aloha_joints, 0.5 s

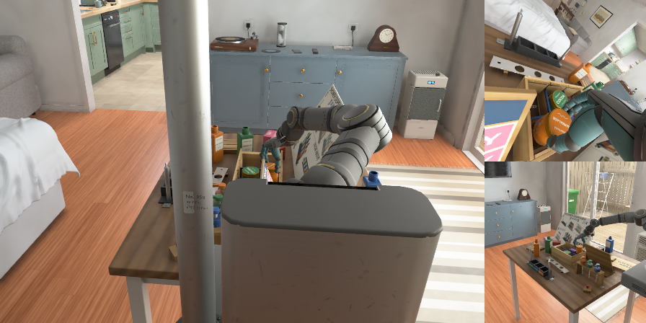R joints 37 71 64 74 -50 37 -19, 629 62 119, -2 0 -100, 77 64 -1, 44, tips 12 9 105, 18 66 105, 3 65 105. Torso joints 577. Base. Camera -500 57 692, 89 8 -44, 9 -100 1
[0.652, 1.235, 1.109, 1.290, -0.872, 0.641, -0.340, 0.55, 0.012, 0.009, 0.105, 0.018, 0.066, 0.105, 0.003, 0.065, 0.105, 0.577, 0.000, 0.000, 0.000]

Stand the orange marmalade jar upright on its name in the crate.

[0.640, 1.277, 1.077, 1.283, -0.886, 0.598, -0.351, 0.36, 0.013, 0.017, 0.104, 0.018, 0.061, 0.105, 0.003, 0.063, 0.105, 0.577, 0.000, 0.000, 0.000]
